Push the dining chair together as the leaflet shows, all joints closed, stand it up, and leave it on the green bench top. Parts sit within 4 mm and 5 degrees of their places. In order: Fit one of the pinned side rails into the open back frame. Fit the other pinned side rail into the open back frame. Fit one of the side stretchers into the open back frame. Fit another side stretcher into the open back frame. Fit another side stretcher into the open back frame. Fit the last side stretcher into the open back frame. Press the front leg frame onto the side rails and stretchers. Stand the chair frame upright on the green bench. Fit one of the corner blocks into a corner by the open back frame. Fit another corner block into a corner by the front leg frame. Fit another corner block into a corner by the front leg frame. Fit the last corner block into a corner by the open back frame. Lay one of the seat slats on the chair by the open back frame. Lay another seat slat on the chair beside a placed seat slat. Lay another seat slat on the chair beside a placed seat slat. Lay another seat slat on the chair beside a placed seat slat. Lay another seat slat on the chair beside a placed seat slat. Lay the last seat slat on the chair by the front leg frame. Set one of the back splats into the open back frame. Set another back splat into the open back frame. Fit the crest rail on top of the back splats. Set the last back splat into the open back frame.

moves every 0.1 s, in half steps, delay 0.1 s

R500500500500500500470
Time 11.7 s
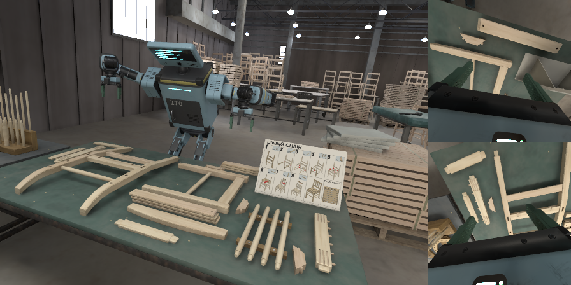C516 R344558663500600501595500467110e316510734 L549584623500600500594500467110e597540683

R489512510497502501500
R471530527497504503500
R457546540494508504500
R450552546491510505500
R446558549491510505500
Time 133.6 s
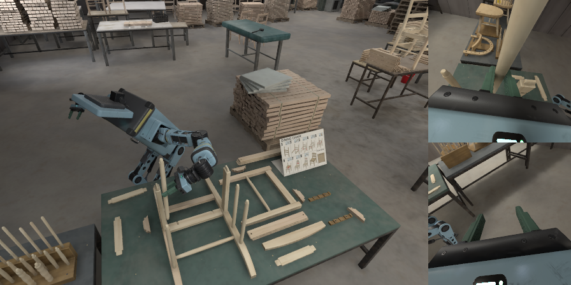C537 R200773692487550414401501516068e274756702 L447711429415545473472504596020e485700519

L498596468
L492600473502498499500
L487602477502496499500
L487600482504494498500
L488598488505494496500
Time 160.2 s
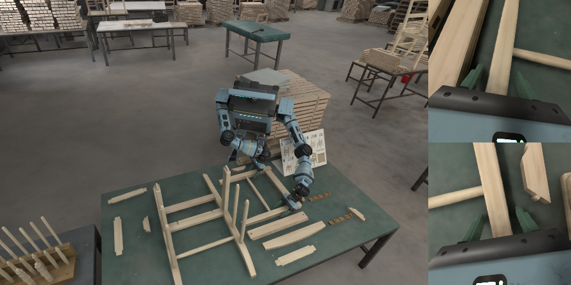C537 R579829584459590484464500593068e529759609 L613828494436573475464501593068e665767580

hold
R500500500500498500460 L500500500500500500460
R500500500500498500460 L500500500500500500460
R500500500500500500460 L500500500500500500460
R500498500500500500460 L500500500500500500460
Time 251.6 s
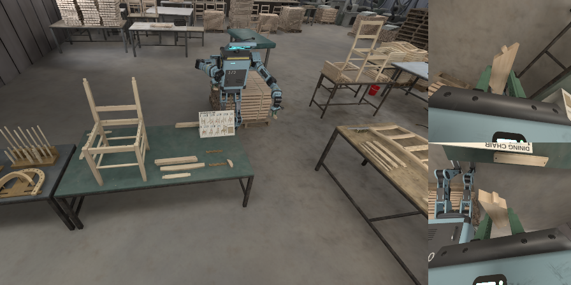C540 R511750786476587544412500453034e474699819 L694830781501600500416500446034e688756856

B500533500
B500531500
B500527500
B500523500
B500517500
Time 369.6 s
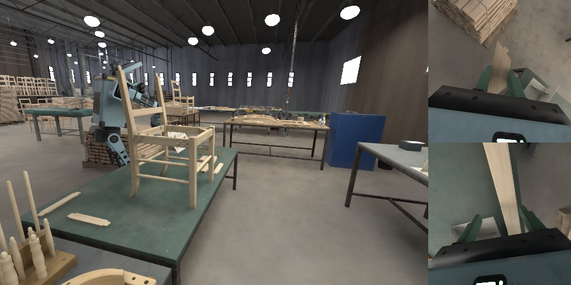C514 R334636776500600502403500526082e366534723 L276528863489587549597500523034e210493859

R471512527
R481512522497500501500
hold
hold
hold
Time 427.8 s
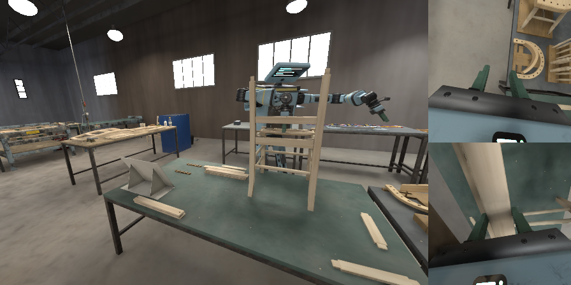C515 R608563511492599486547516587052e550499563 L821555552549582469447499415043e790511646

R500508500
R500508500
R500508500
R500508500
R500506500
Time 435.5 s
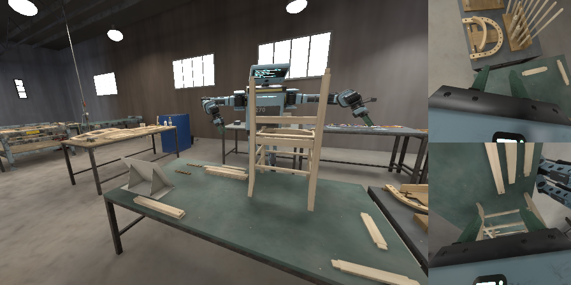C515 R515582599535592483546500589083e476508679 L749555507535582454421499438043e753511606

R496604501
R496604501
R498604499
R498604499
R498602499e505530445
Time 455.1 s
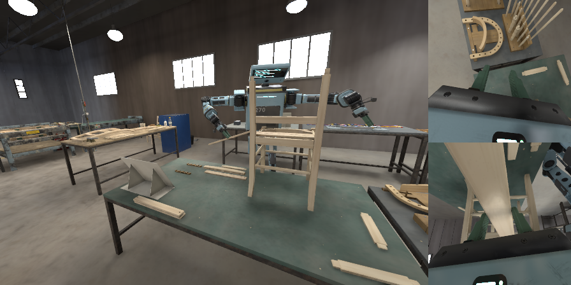C515 R530582600559572463540515591052e477508686 L749555507535582454421499438043e753511606

R552418448493500496500
R556424443494500498500
R559428440
R561436438498502501500
R566440435499502504500
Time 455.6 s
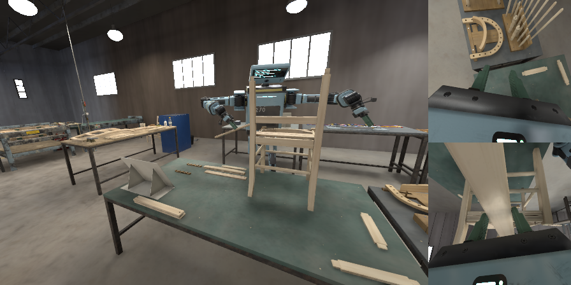C515 R545563584559570459541518590052e475509672 L749555507535582454421499438043e753511606

R568446436501504504500
R568452434504504507500
R572458435506506510500e522490377
R574464436505506512500e533482376
R576468436506506514500e548478372
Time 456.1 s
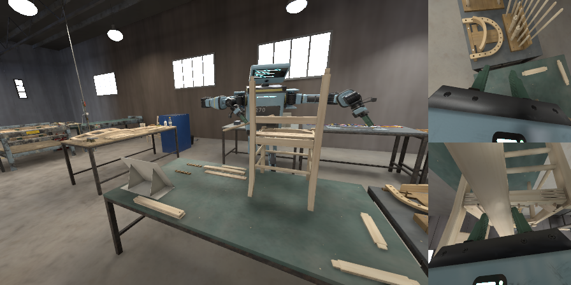C515 R564551567550577460543518589052e480508641 L749555507535582454421499438043e753511606

R578472437510506515500e563476372
R582482438512508518500e577472374
R583490442513508520500e589468382
R586494445513508520500e599468391
R589498450510506515500e603474407
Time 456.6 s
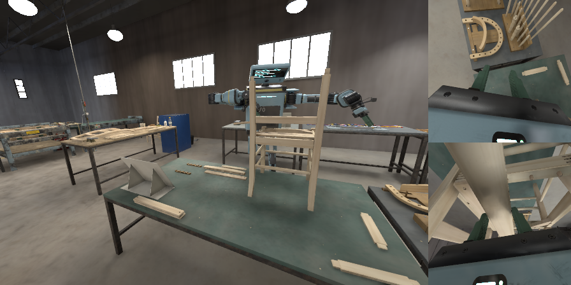C515 R586546550533588467546516587052e501500608 L749555507535582454421499438043e753511606

R594502454507504510500e603484423
R595508456503502505500e598494438
R596514463499500502500e593502449
R595522466e589510457
R589526473e583514465
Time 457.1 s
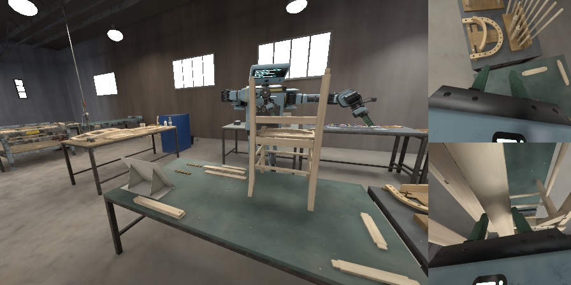C515 R611550539527591469547515587052e528499592 L749555507535582454421499438043e753511606

R578532482e572516474
R546542490
R515544498
R498530499
hold
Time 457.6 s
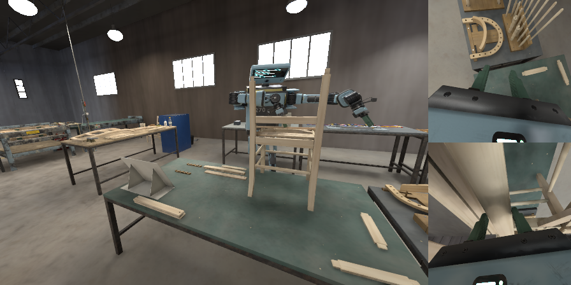C515 R622559536528591469547516587052e538504588 L749555507535582454421499438043e753511606

hold
hold
R499500502
hold
R507500498
R519498491
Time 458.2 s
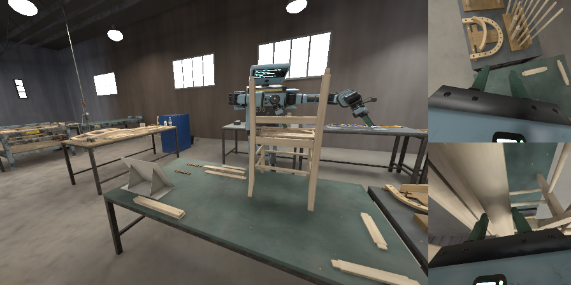C515 R622559536528591469547516587052e538504588 L749555507535582454421499438043e753511606

R529498485
R532498482
R532498484
R532498484
R532498484502500499500
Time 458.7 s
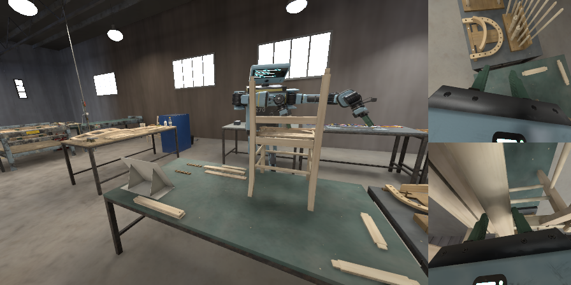C515 R629559532527591469547516587052e548505586 L749555507535582454421499438043e753511606

R530498483
R530498483500500500500
R532498484
R527502487
R520512489
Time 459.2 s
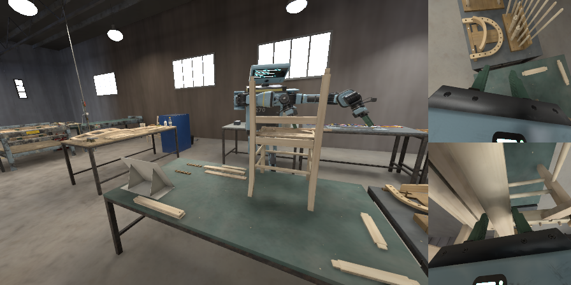C515 R638559528528591470547514587052e558506585 L749555507535582454421499438043e753511606

R512516493e516504500
Re508498500
hold
hold
hold
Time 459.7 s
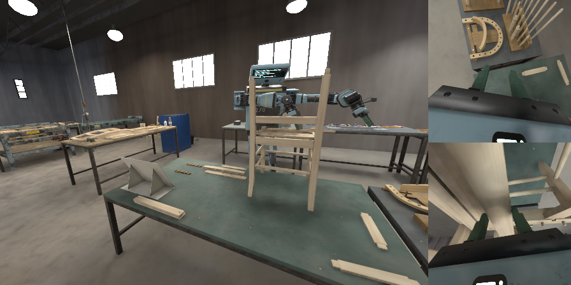C515 R640561526528591470547515587052e560507585 L749555507535582454421499438043e753511606

R500502500
R500504500500498500500
R498508499
R498508499
R500506500
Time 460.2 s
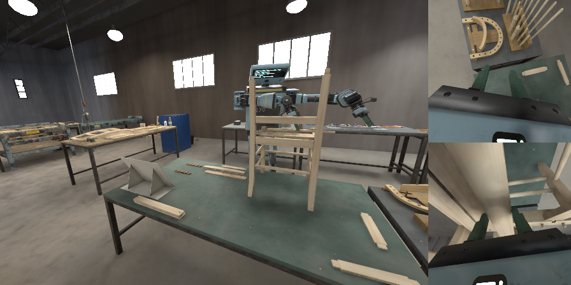C515 R640563526528591470546514588052e560508585 L749555507535582454421499438043e753511606

R500504500
R500504500
R500506500
R500508500
R500510500502500501500
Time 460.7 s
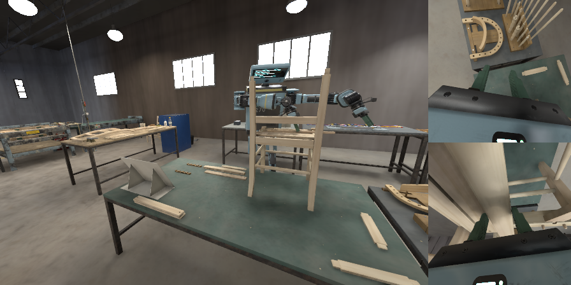C515 R640564526529591470546515588052e560509585 L749555507535582454421499438043e753511606

R500508500
hold
hold
R500502500501500502510
R500502500501500502509
hold
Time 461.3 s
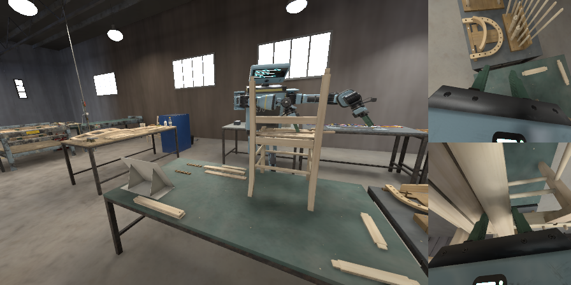C515 R640565526529591471546514588060e560510585 L749555507535582454421499438043e753511606

hold
hold
hold
R500498500
R500482500
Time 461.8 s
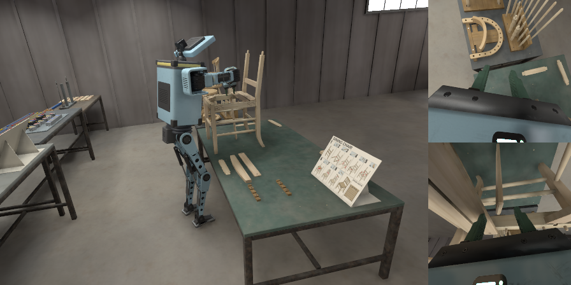C521 R524620862505591540403514480061e528564763 L469609959513582556598499478043e391565900

R500466500
R499472498
hold
R500500500
hold
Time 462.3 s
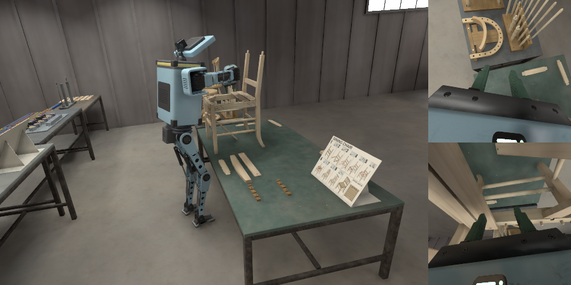C521 R524615862505591540403514480061e529561763 L469609959513582556598499478043e391565900

hold
hold
L504498468499502498500
L510496434496504498500
L514494415494508495500
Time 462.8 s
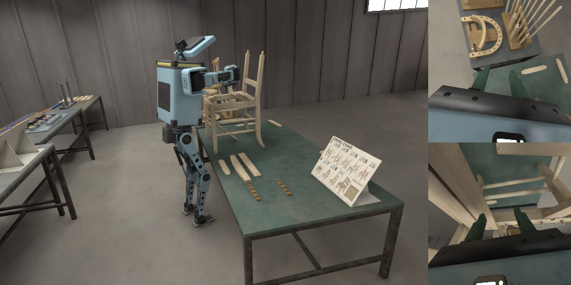C521 R524615862505591540403514480061e529561763 L470609952515582555597498476043e389565900

L513494408489514491500
L516494401486518490500
L518490397485518489500
L520488393482518488500
L521484390482518488500
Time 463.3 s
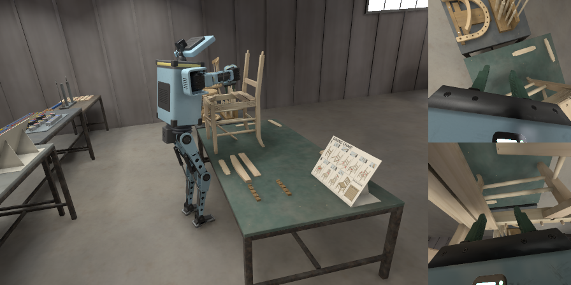C521 R524615862505591540403514480061e529561763 L475606926530586542592485463043e382565898

L520482389482518488500
L520480386479518488500
L523480386476518487500e497490500
L524480388476518487500
L526478387476516487500
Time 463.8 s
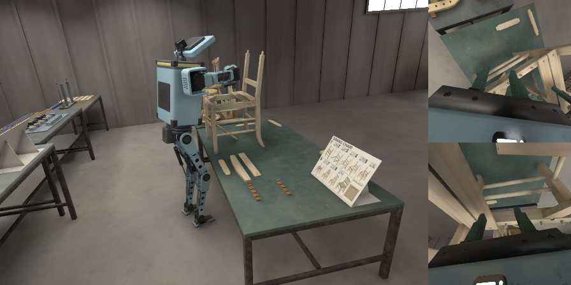C521 R524615862505591540403514480061e528561763 L480601895545587519582468453043e380563898

L526482387475516488500
L528482387474516487500
L528484387474514487500
L530486389474512487500
L532488389472512488500e541502506
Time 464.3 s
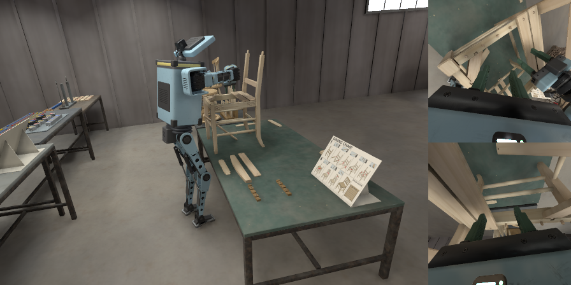C521 R524615862505591540403514480061e528561763 L487596865556583493571448453043e387564899

L535490393472510488500
L536494399475508488500
L537500403475508488500
L538506408478506489500
L537510418481504491500
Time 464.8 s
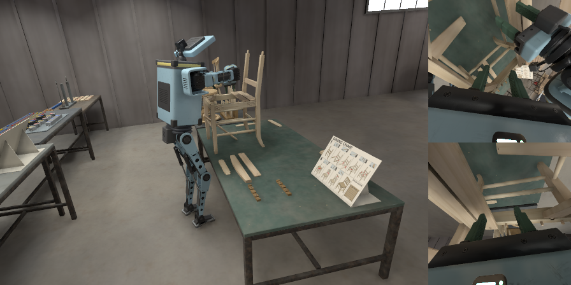C521 R524615862505591540403514480061e529561763 L497596838563572470562431463043e402569900

L532510431488502494500
L518506460493500497500
hold
hold
hold
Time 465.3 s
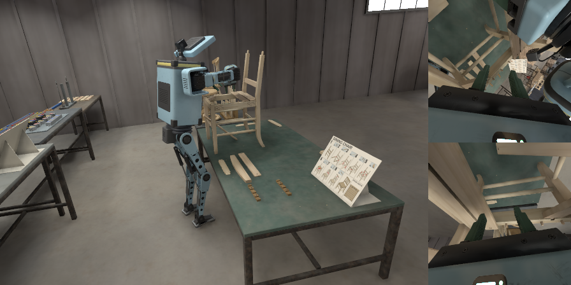C521 R524615862505591540403514480061e529561763 L501597828564568465560427466043e410572899

hold
hold
hold
L501502502
hold
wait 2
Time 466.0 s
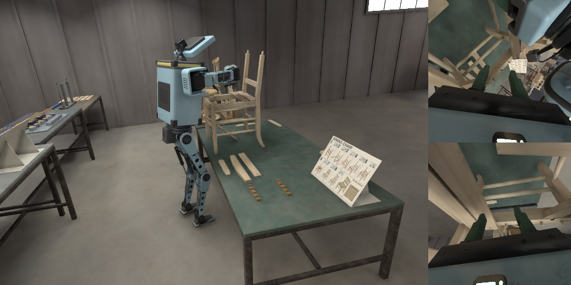C521 R524615862505591540403514480061e529561763 L501597829564568465560427466043e410572899

B497501504
B488502516
B475504533
B463505549
B454506560
B449506566
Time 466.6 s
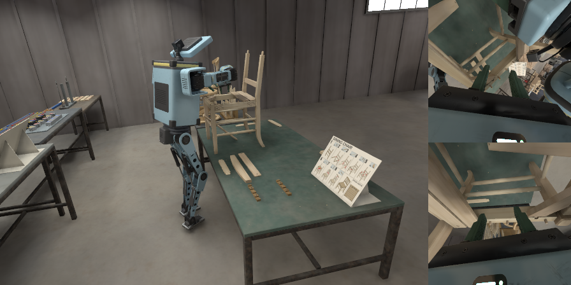C521 R502615867500592540406514469061e514561770 L483597832567569472563427473043e379572889

B448506567
B453506562
B461505552
B472504537
B485502521
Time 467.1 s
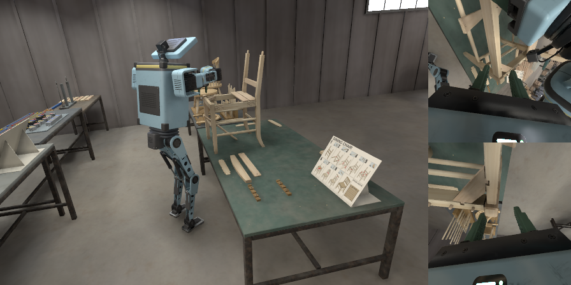C521 R453614868492591540415514449061e490561777 L443597829572568488567427488043e332572864

B497498510
B503492513
B505485526
B505478540
B506473551
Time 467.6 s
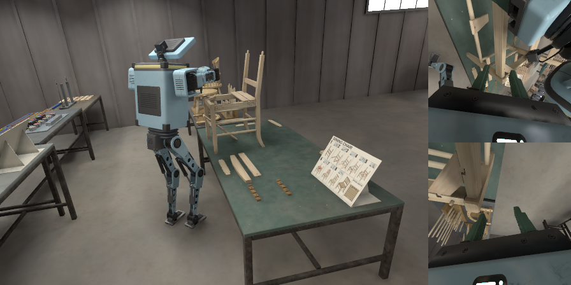C521 R447615870488592539419514443061e491561782 L440598830573568494568427493043e327572856

B507469558
B508468561
B508469558
B507472552
B506477544
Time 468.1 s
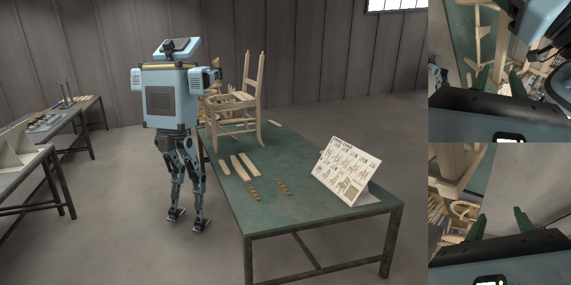C521 R435615871480591535433514427061e497561795 L436597831572568509568427507043e321572832

B504484532
B502491517
hold
hold
hold
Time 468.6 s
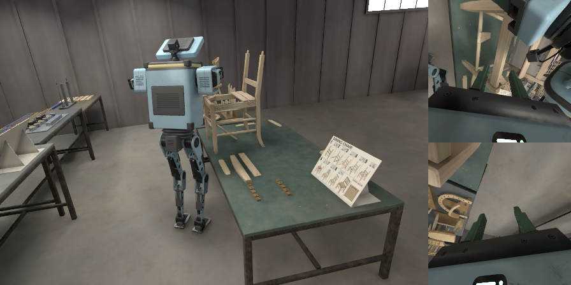C521 R430615871478591534439514422061e498561799 L435597831571568515567427513043e320572825

hold
hold
L502526506
L501556512502500499500
L499574513
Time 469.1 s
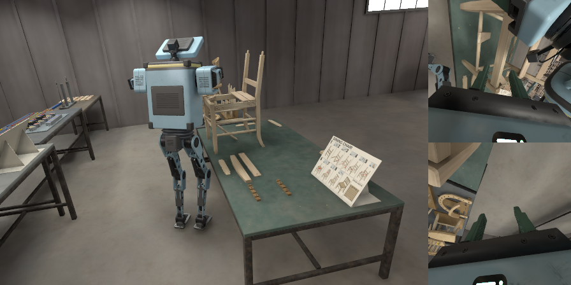C521 R430615871478591534439514422061e497561799 L435601832571568515567427513043e319575825

L498578511503500498500
L502584510
L507586510
L515588511
L524588513
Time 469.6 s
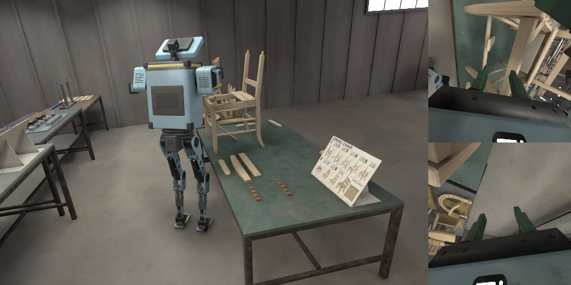C521 R430615871478591534439514422061e498561799 L436623835572567516566426511043e320586822

L534584513
L540578516498500501500
L543570516
L546564517498500501500
L546556517
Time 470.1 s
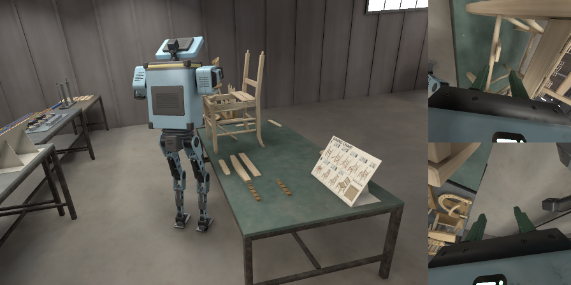C521 R430615871478591534439514422061e498561799 L446644839572568515567427512043e332598824

L540548516
L524526510500500500500
hold
L500500500
hold
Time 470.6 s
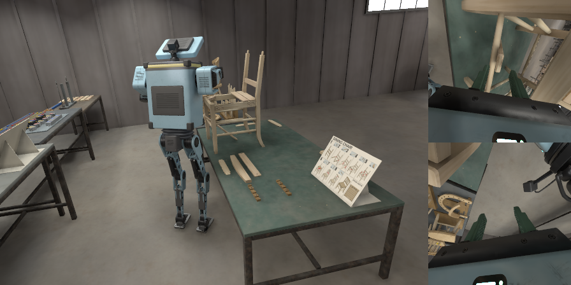C521 R430615871478591534439514422061e497561799 L453652842572568515567427512043e338601824

hold
L500500500
L508508504
L523524508497500500500
L533534509
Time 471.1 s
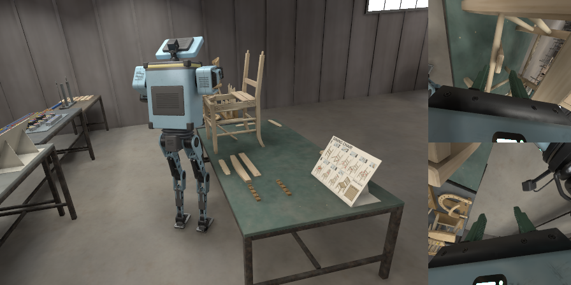C521 R430615871478591534439514422061e497561799 L455655842572568514567427513043e341602825

L533534509499498498500
L532532507
L532530507
L529526507
L523522506
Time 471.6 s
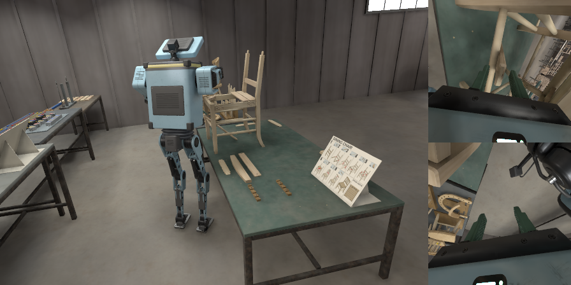C521 R430615871478591534439514422061e497561799 L464663844572568514566426514043e351607824

L515516504
hold
hold
L500500500500500500460
L500500500500500500460
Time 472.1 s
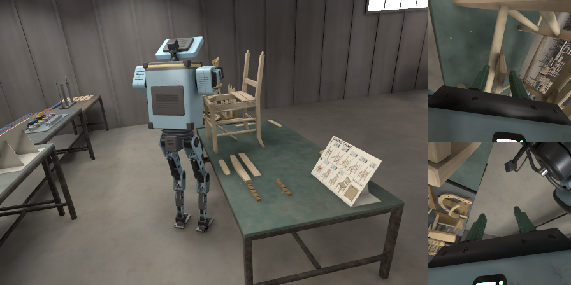C521 R430615871478591534439514422061e497561799 L466665845572568514566426514040e353608824

L500500500500500500461
hold
L500500500
hold
hold
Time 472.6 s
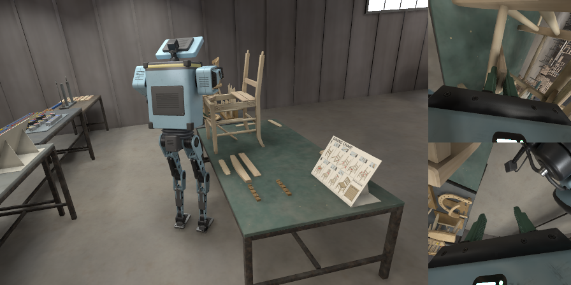C521 R430615871478591534439514422061e498561799 L466665845572568514566426514014e353608824

hold
L500488500
L497474500
L489462498502500496500
L477460494502500489500
L464460494502500486500
L459458494502500486500
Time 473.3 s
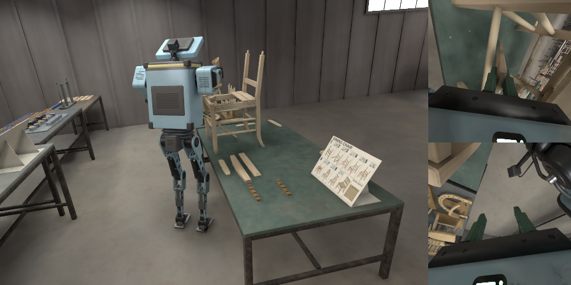C521 R430615871478591534439514422061e498561799 L462658844574565515564424513014e345605824

L458458493502500486500
L457458491502500486500
L448458488503500483500
L439460486503500483500
L434462485505500482500
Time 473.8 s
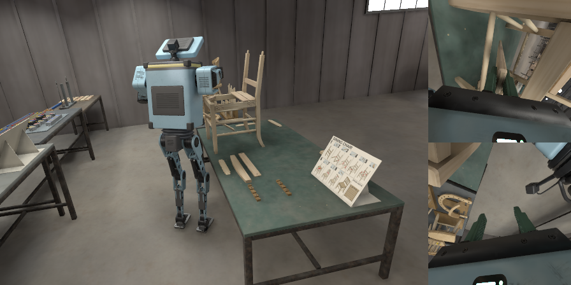C521 R430615871478591534439514422061e498561799 L449647842582555516554416511014e327601819

L432462487505500482500
L426472486503500480500
L421480485503500480500
L417486483503500480500
L420486483503500480500
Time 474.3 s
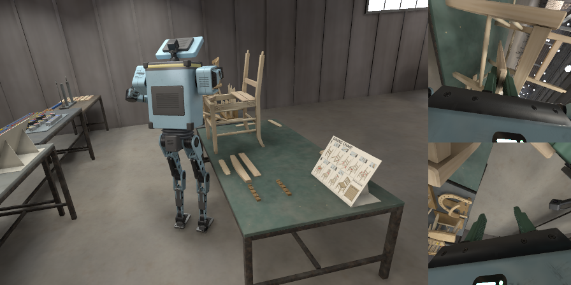C521 R430615871478591534439514422061e498561799 L429639837590540518539408508014e307592809

L420496483505500479500
L421506485505500479500
L421518485505498482500
L422524486505498482500
L421530485505500482500
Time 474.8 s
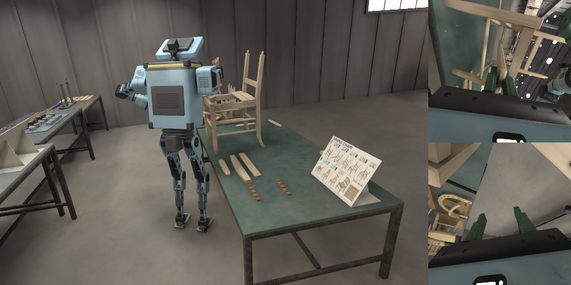C521 R430615871478591534439514422061e498561799 L408640833595523519522403505014e296583799

L422528484502500482500
L422526484503500483500
L422526484504500485500
L422524484504500488500
L424522485500500490500
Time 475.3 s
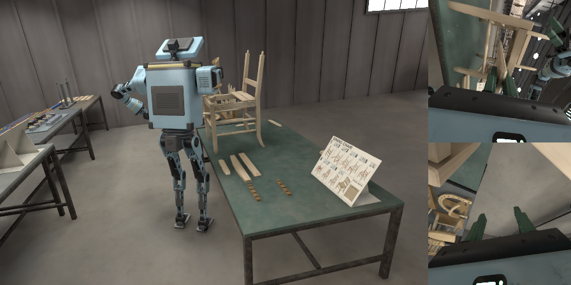C521 R430615871478591534439514422061e498561799 L386648829598508519508400502014e292582793

L428520484501500492500
L432518487501498492500
L438516488501498492500
L446514489
L468510493502500496500
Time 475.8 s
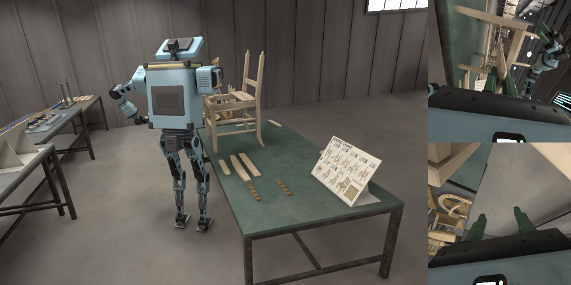C521 R430615871478591534439514422061e498561799 L368653825598501520501400501014e291583791

L489502498
hold
hold
hold
R485506479497492495522 L502484486
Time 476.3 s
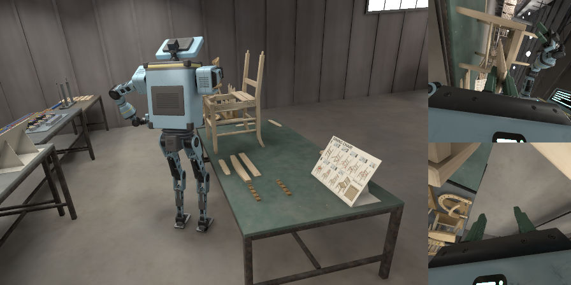C521 R430615871478591534439514422061e498561799 L365654825598501520501400500014e291583791

R472512456493482490500 L507470471
R464516442490476490500 L508464465
R464516438490474490500 L508462465
R464514435491472487500 L508462465
R466512431491472487500e482492503 L508464465
